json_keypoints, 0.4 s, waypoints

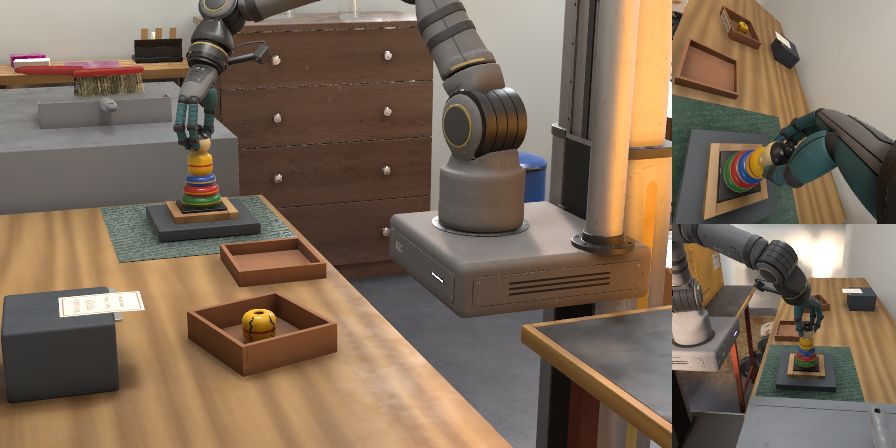R 466 -160 139, -1 0 -100, 67 74 -1, 28, tips 13 19 105, 20 59 105, 5 59 105. Base. Camera 727 1408 449, -28 -92 -27, -96 30 0
{"arm": {"points": [467.1, -160.1, 259.2, 450.2, -178.3, 139.4, 482.5, -142.6, 139.0], "thumb": [12.7, 18.6, 104.6], "index": [20.4, 59.2, 105.3], "middle": [4.9, 59.5, 105.0]}, "base": [0.0, 0.0, 0.000]}

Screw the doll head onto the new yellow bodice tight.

{"arm": {"points": [465.2, -161.0, 258.0, 448.9, -158.3, 138.0, 481.5, -163.7, 138.0], "thumb": [14.8, 38.3, 99.6], "index": [19.0, 50.1, 103.3], "middle": [5.4, 50.2, 102.1]}, "base": [0.0, -0.1, 0.000]}
